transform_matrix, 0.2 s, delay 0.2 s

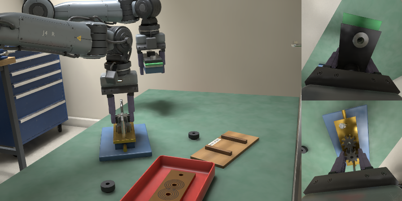R 261 -40 932, 0 0 -100, -100 2 0, 39. L 377 222 1000, 0 0 -100, 100 -1 0, 60. Base. Camera 258 -910 1237, 9 95 -29, 99 -11 -6
right matrix: -0.018 -1.000 -0.001 0.261 -1.000 0.018 -0.003 -0.040 0.003 0.001 -1.000 0.932; gripper: 0.039
left matrix: 0.012 1.000 0.003 0.377 1.000 -0.012 0.004 0.222 0.004 0.003 -1.000 1.000; gripper: 0.060
base: 0.000 0.000 0.000

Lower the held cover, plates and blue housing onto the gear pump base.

right matrix: -0.019 -1.000 -0.001 0.261 -1.000 0.019 -0.004 -0.040 0.004 0.001 -1.000 0.919; gripper: 0.029
left matrix: 0.012 1.000 0.004 0.377 1.000 -0.012 0.004 0.222 0.004 0.004 -1.000 1.002; gripper: 0.050
